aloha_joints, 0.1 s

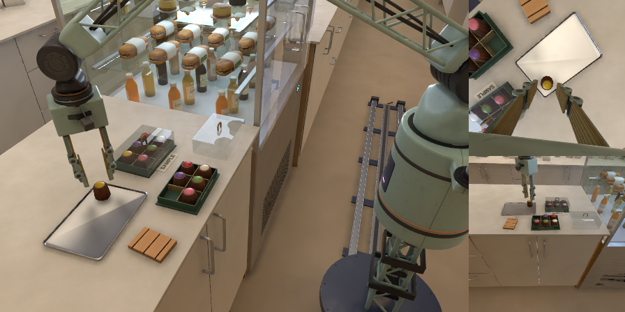R joints -26 57 70 0 52 68, 907 420 88, 0 0 -100, 68 73 0, 54. Torso joints 269. Base. Camera 282 1014 748, 27 -74 -61, -94 -35 1
[-0.447, 1.003, 1.225, 0.000, 0.912, 1.192, 0.31, 0.269, 0.000, 0.000, 0.000]

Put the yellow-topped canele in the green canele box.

[-0.445, 1.006, 1.228, 0.000, 0.904, 1.191, 0.31, 0.269, 0.000, 0.000, 0.000]
